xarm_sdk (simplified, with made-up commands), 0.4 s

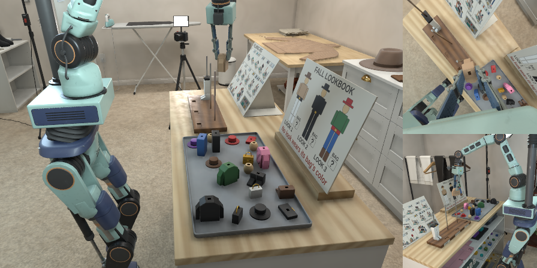R 531 135 327, 9 19 -98, 91 -41 0, 31. Base. Camera 319 -1039 586, 9 89 -45, 99 -11 -2
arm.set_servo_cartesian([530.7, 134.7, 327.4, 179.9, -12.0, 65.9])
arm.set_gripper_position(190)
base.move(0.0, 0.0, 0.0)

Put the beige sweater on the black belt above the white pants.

arm.set_servo_cartesian([525.5, 227.1, 349.2, 179.9, -12.4, 72.4])
arm.set_gripper_position(138)
